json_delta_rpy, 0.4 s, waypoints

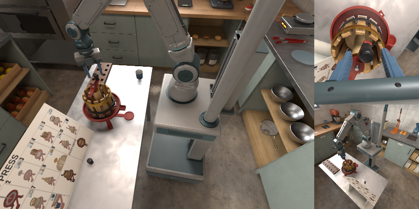R 509 16 292, -6 9 -99, -84 -54 0, 50. Base. Camera 101 567 840, 9 -60 -80, -99 -17 1

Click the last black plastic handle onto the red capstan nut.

{"arm": {"position": {"x": -44.7, "y": 44.3, "z": -3.8}, "rotation": {"roll": -0.6, "pitch": -0.7, "yaw": 5.1}}}
